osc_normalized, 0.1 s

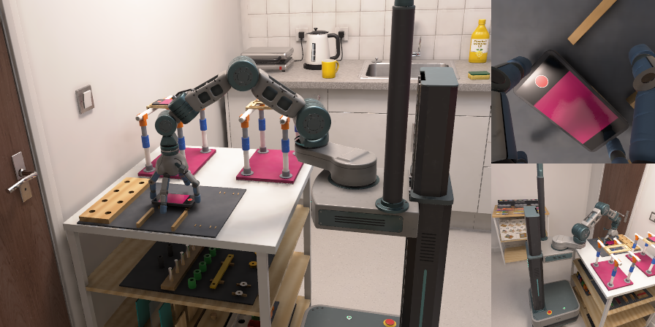R 644 66 841, 0 0 -100, 100 1 0, 142, tips 0 -79 158, 98 0 156, 0 82 159, -109 0 151. Base. Camera -64 1465 1578, 28 -88 -38, -96 -29 -6

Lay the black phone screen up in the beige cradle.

[0.000, 0.000, 0.108, 0.000, 0.000, 0.000, -0.58, 0.000, 0.000, 0.000, 0.000, 0.000, 0.000, 0.000, 0.000, 0.000, 0.000, 0.000, 0.000, 0.000, 0.000, 0.000]
